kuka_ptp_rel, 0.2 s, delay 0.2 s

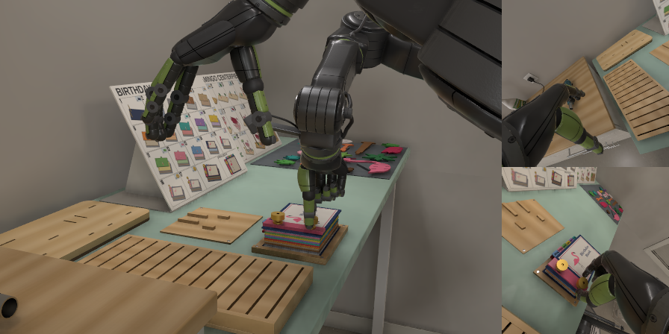R joints 106 10 -112 103 -82 105 -6, 400 -82 47, 0 1 -100, 7 -100 -1, 15, tips 15 26 125, 16 68 126, 7 44 72, -10 40 65, -21 39 58. L joints 113 60 -83 116 82 -88 56, 457 240 240, 0 0 -100, -100 0 0, 96, tips 15 12 123, 21 -106 124, 4 -106 125, -13 -107 122, -28 -104 102. Torso joints 334. Base. Camera 261 763 331, 27 -93 -23, -96 -29 2

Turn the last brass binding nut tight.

R: PTP_REL {A1 2.41, A2 5.35, A3 -2.19, A4 9.47, A5 -13.05, A6 -8.47, A7 -17.09}
R: GRIP(14.9)
R: SET_middle({middle_x 0.0, middle_y -0.1, middle_z 1.1})
L: PTP_REL {A1 0.06, A2 -0.01, A3 0.03, A4 -0.09, A5 0.07, A6 -0.05, A7 -0.08}
